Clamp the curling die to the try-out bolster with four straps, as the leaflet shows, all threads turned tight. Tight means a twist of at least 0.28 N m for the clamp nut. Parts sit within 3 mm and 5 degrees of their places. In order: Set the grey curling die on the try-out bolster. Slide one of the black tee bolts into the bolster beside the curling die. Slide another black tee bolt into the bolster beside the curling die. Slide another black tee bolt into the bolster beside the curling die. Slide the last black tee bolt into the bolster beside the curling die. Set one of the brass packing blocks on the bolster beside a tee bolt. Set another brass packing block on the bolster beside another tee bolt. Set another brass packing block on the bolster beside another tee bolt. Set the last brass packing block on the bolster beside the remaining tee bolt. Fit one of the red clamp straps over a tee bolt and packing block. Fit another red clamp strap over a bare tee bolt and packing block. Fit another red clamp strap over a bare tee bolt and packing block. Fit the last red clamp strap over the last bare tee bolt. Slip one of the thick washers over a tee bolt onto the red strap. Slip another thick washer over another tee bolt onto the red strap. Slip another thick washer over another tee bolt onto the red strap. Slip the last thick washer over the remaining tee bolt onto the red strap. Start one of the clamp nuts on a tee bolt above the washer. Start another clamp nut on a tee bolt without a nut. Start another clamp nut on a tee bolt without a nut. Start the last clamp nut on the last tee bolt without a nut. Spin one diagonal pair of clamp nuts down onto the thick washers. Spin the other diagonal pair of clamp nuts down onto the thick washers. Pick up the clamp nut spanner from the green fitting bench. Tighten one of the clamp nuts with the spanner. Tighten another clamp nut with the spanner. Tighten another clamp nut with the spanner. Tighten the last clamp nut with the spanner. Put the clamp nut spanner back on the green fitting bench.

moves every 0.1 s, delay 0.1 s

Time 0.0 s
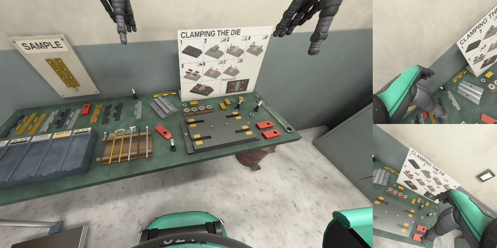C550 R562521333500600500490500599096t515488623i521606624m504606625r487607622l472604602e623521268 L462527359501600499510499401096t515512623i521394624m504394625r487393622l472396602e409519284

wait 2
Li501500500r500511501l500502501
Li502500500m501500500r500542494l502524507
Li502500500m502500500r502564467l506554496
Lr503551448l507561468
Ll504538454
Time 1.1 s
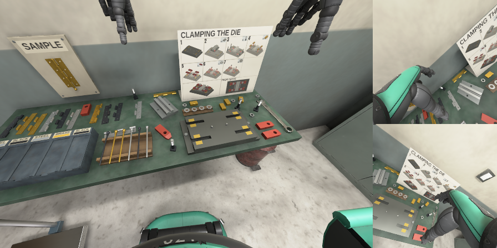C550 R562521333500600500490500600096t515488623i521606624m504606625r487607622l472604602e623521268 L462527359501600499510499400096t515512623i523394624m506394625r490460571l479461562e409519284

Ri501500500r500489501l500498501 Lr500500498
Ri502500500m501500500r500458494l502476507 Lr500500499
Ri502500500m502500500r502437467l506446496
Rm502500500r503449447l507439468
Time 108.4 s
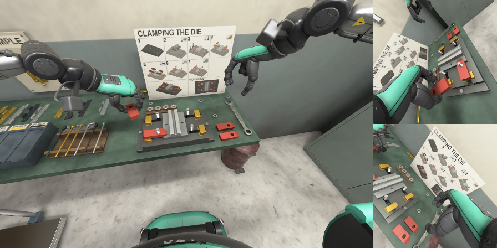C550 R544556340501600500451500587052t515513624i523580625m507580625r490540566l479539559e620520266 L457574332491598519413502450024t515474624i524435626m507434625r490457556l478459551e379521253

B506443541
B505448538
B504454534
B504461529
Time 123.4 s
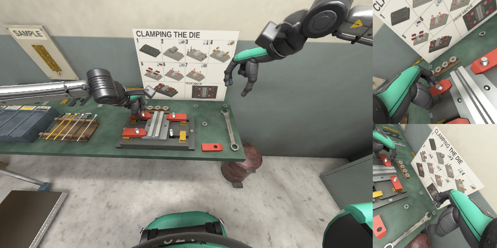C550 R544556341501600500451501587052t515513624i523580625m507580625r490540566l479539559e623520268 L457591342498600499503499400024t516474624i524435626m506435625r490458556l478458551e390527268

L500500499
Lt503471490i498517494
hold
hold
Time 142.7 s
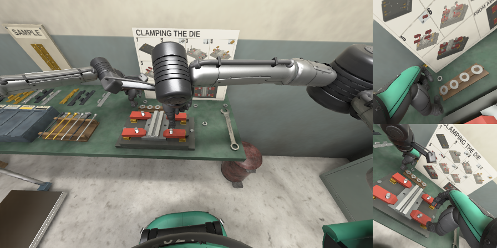C550 R493571319498600500500500600042t515518624i524575625m507575625r490540566l479539559e580530305 L449596366499600500497500400024t516480606i516425607m506456574r490460566l478461560e396529276

L504519500e504505504
L502515500e503503503
L501509500
L501504499
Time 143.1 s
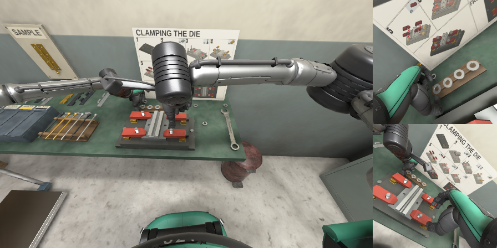C550 R493571319498600500500500600042t515518624i524575625m507575625r490540566l479539559e580530305 L451603366499600500497500400024t516480606i516425607m506456574r490460566l478461560e398532277

hold
L500500500
hold
hold
Lt501496500i501505500
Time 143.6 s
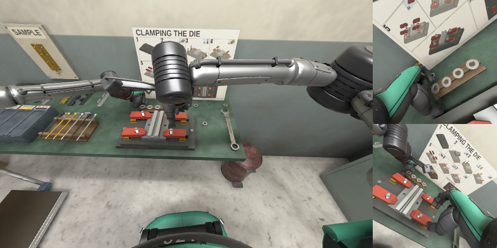C550 R493571319498600500500500600042t515518624i524575625m507575625r490540566l479539559e580530305 L451605366499600500497500400024t516480606i516425607m506456574r490460566l478461560e398532277

hold
Li500505500
Li500505500
Lt500498500i500504500
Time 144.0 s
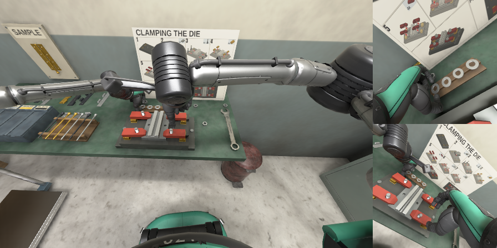C550 R493571319498600500500500600042t515518624i524575625m507575625r490540566l479539559e580530305 L451605366499600500497500400018t517477606i517431607m506456574r490460566l478461560e398532277

Lt500497500i500505500
Lt500497500i500505500
Lt500497500
Lt501497500i501505500
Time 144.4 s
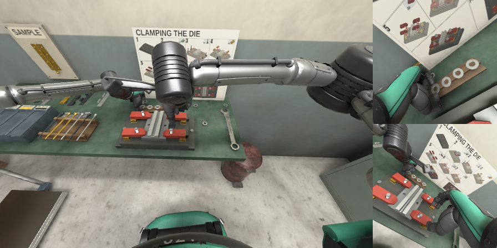C550 R493571319498600500500500600042t515518624i524575625m507575625r490540566l479539559e580530305 L451605366499600500497500400012t517474606i518436608m506456574r490460566l478461560e398532277

Lt500500499i500501500
Lt500498499i500503499m500500498r500500498l500500498
Li500503498m500500497r500500497l501500497
Lt500496499i501504498m500500497r500500497
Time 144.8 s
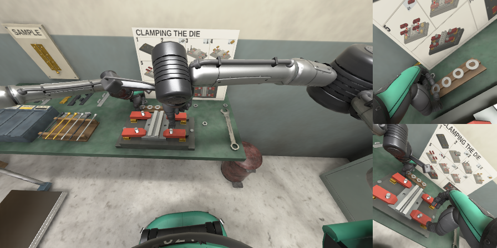C550 R493571319498600500500500600042t515518624i524575625m507575625r490540566l479539559e580530305 L451605366499600500497500400011t517473606i518437608m506456573r490460565l478461559e398532277

Li501505498m500500497r500500497l501499497
Lm500500497r500500497
Lm500500497r500500497l500500498
Lm500500497r500500497l500500498
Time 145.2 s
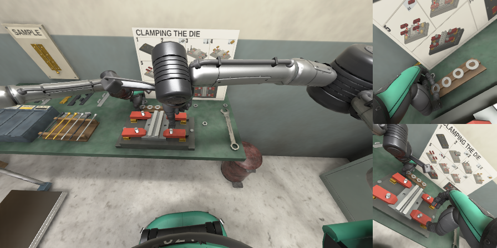C550 R493571319498600500500500600042t515518624i524575625m507575625r490540566l479539559e580530305 L451604366499600500497500400010t517472607i518436608m506456569r490460561l479460555e398532277

R500497500 L500500500
R501494501 L500499500m500500497r500499498l500499498
R506492504 L500495499
R514493510 L500488498500501500500
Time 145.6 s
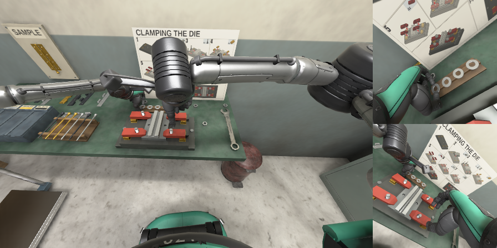C550 R494569319498600500500500600042t515518624i524575625m507575625r490540566l479539559e580529305 L451604366499600500497500400010t517472607i518436608m506456566r490459559l479460553e398532277

R524497517e527497490 L501477495500503500500m500499499r499499499l500499499
R535504525 L502466490500507500500
R541509529 L504459481500513500500
R540512528500500499500 L506458472500520500500
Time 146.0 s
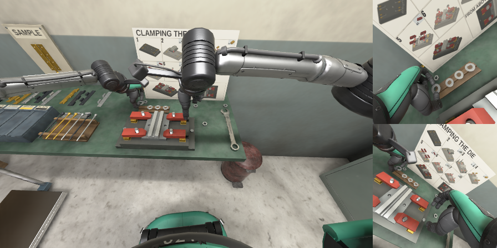C550 R505569328498600500500500600042t515518624i524575625m507575625r490540566l479539559e590529301 L451594363499600500490500401011t517472607i518436608m506455564r490458558l478459552e396529275

R532510523 L507466461500528500500
R522507516 L508478451499535500500e477496467
R511503509 L509490444499539500500e480501468
R504501503 L510499442499541500500e482506469
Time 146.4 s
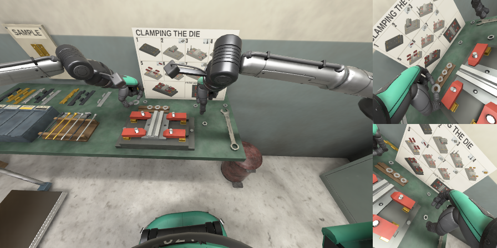C550 R517573337499600500500500600042t515518624i524575625m507575625r490540566l479539559e601532294 L455581346499600501450500414011t517472607i518436608m506455564r490458558l478458552e387525263

L509506448499537499500
L508511458499530499500
L506513472499521500500
L503511485499511500500
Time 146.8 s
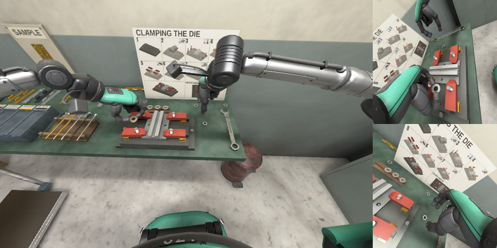C550 R517573337499600500500500600042t515518624i524575625m507575625r490540566l479539559e602532294 L458584326499600501415500447011t517472607i518436608m506455564r490458558l478458552e381528252

L501507494499504500500
hold
hold
hold
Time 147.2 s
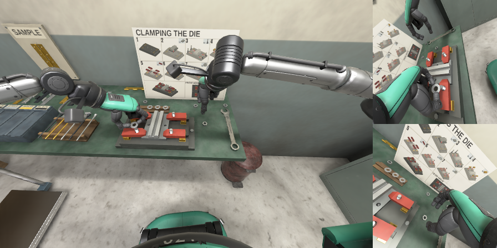C550 R517573337499600500500500600042t515518624i524575625m507575625r490540566l479539559e602532294 L459587323499600500412499453011t517472607i518436608m506455564r490458558l478458552e381530251

L501500499499500499500
L502500497497500499500
L503500496496500498500
L503500495496500498500
L502501496496500499500
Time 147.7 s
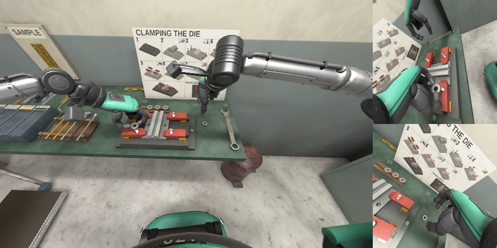C550 R517573337499600500500500600042t515518624i524575625m507575625r490540566l479539559e602532294 L459587322501600497412499453011t517472607i518436608m506455564r490458558l478458552e381530252

L501503497
L501505499
L501507499
L500508500
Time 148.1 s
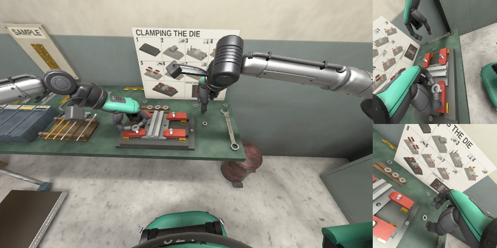C550 R517573337499600500500500600042t515518624i524575625m507575625r490540566l479539559e602532294 L460588321502600493412498453011t517472607i518436608m506455564r490458558l478458552e381530252

L500507500
L500505500
L500504500
hold
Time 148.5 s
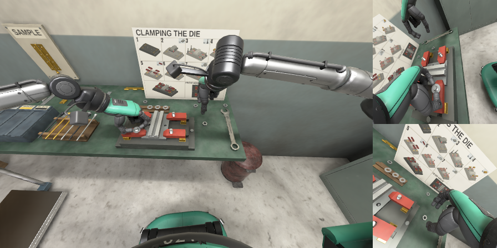C550 R517573337499600500500500600042t515518624i524575625m507575625r490540566l479539559e602532294 L460591321502600493412498453011t517472607i518436608m506455564r490458558l478458552e381531253

hold
hold
Ri499502500m499499500
Rt499493501i498509502m499491497
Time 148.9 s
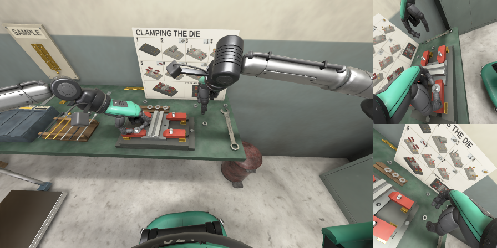C550 R517573337499600500500500600042t515518624i524575625m507575625r490540566l479539559e602532294 L460591321502600493412498453011t518472607i518436608m506455564r490458558l478458552e381531253

Rt499482501i495520501m498476479
Rt500474499i494524499m500470459
Rt500477498i494520497m501479459
Ri496511497m501493475
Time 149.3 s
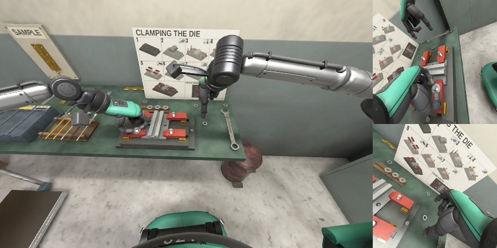C550 R517573337499600500500500600060t515497625i518598626m505546594r490540566l479539559e602532294 L460591321502600493412498453011t518472607i518436608m506455564r490458558l478458552e381531253

Rm500498491
Rm500500495
Rm500500496
hold
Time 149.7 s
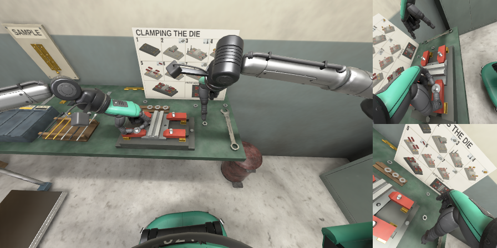C550 R517573337499600500500500600070t515488623i516603625m506543577r490540566l479539559e602532294 L460591321502600493412498453011t518472607i518436608m506455564r490458558l478458552e381531253

hold
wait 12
R499496500t500508501i499496501 Lt499499499i501504498
R498492502t500514501i499490501 Lt500499500i500501500
R491490506t500515499i499488500 Lt500501500i500499500
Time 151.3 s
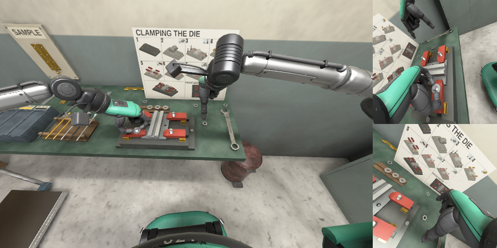C550 R517572337499600500500500600064t515493624i515600626m506543575r490540566l479539559e602532294 L460591321502600493412498453011t517472607i518436608m506455564r490458558l478458552e381531253

R482491511t500512494i500493499 L500498500t500502500i500498500
R469497518t500511488e471494518 L500495500t500503500i500497500
R460505523t501511484i500495490 L499491499t499507500i499492500m500501504r500501503l501502502
R454513527t501510488i501489483 L497485498t499507500i498492499m500500506r500501504l500501503
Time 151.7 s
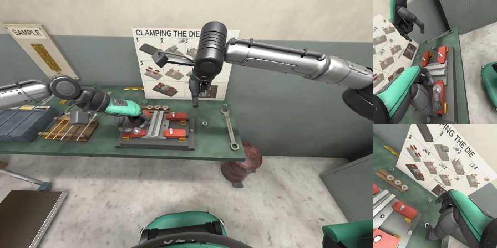C550 R508570343499600500500500600041t515510616i515589625m506543575r490540566l479539559e595531299 L460590321502600493412498453014t517474607i518434608m506455564r490458558l478458552e381531253

R452519528501501500500t500505493i501490483 L495479496t499504499i499494499m500500506l500500504
R452522528t500503498i501493491 L488475490502500500500m500500506l500501503
R453523528t500502499e449508511 L481474484503500501500r500500502l500500502
R456525526t500503499i500500499m500500499e450508507 L475477480504500501500l500500502
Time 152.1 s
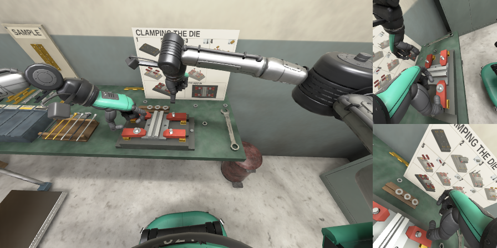C550 R488578355500600500500500600027t516518607i516576608m506543575r490540566l479539559e574533306 L456581318502600495412499453023t516480606i517427608m506456572r490459562l478460556e379530248

R460526523501501501500t501505499i501498499m500500498r500500499l500501499 L474482480503500501500r500500502l500500502
R470526518t501500500i500498499m500500499r500500501l500501500 L479488484502500501500r500500502
R479524513t500501500i500496499m500500499r500500499l500500499 L487493489501500501500r500500502
R489518508t500498501i500500501m500500501r500500501l500500501 L495496495r500500502l501500501
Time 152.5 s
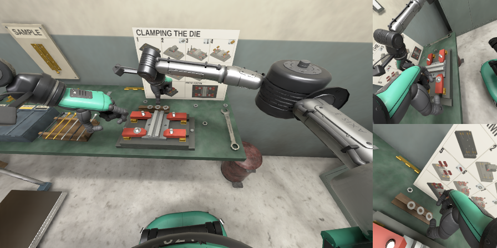C550 R473588363499600500501500600022t517521606i516574607m506543573r490540566l479540559e556537308 L447575311500600500412500452023t516480606i517427608m506456574r490460564l478460558e376530234

R495512503i500501501
R499505501 Ll501501501
Rt500499500 L500500500
R500500500 Lm500500501
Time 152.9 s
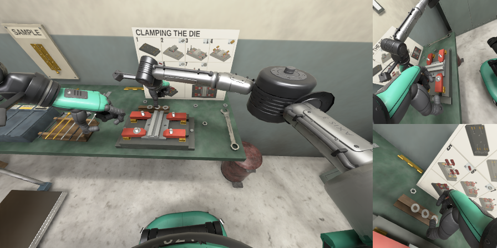C550 R470592365499600501501499600024t517519607i517574608m506543574r490540566l479539560e551540307 L446574310500600500412500452023t516480606i517427608m506456574r490460566l479461560e376531232

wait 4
L500500500
hold
hold
R499503500
R499508500 L500499500
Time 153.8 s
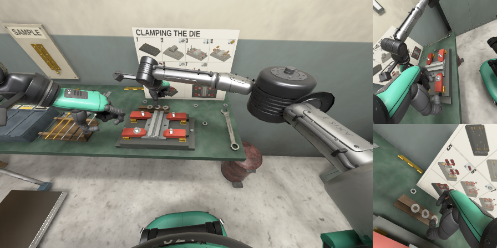C550 R470592365499600501501499600024t517519606i517574608m506543574r490540566l479539560e551540307 L446574310500600500412500452023t516480606i517427608m506456575r490460566l479461560e376531232

R498515501
R497519501
R497520501500500499500 L500500500
R497517501
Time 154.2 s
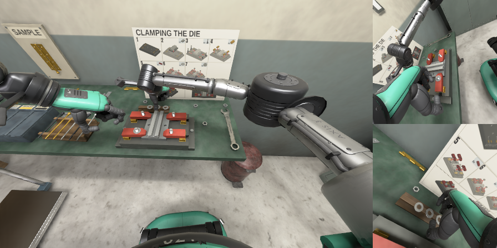C550 R469599365499600501501499600024t517519606i517574608m506543574r490540566l479539560e550543307 L446574310500600500412500452023t516480606i517427608m506456575r490460566l479461560e376531232

R499512500e497502499
R500506500
hold
hold
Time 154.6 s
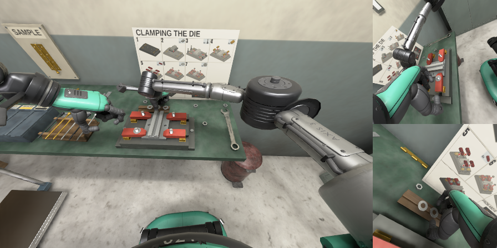C550 R469603366500600501501499600024t517519606i517574608m506543574r490540566l479539560e548544306 L446574310500600500412500452023t516480606i517427608m506456575r490460566l479461560e376531232

hold
Rt500504500i500495500
hold
Ri500495500
Ri501495500
Rt501503500i501495500
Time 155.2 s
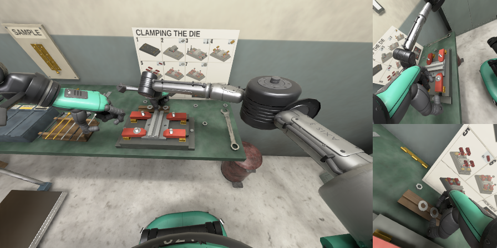C550 R469603366500600501501499600018t517523607i517570608m506543574r490540566l479539560e548544306 L446574310500600500412500452023t516480606i517427608m506456575r490460566l479461560e376531232

Ri501495500
Rt500503500i500495500
Rt500503500i500495500
Rt500504500i500495500
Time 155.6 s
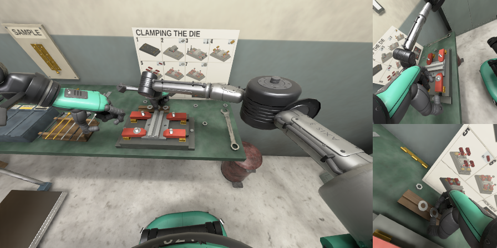C550 R469603366500600501501499600013t517526607i518564608m506543574r490540566l479539560e548544306 L446574310500600500412500452023t516480606i517427608m506456575r490460566l479461560e376531232

Rt500500499i500498499
Rt500502498i501497497m500500498r500500497l500500498
Rt500503498m500500497l501500497
Rt501504499i501496498m500500497r500500497
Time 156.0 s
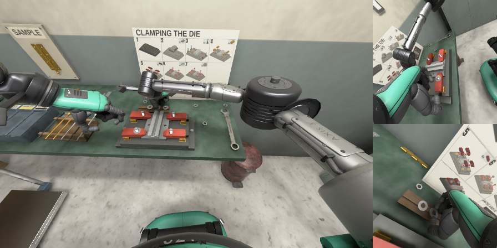C550 R469603366500600501501499600011t517527606i518562607m506543573r490540565l478539559e548544306 L446574310500600500412500452023t516480606i517427608m506456575r490460566l479461560e376531232

Rm500500497r500500497l501501497
Rt500503499m500500497r500500497
R500501500m500500497r500500497l500500498
Rm500500497r500500497l500500498
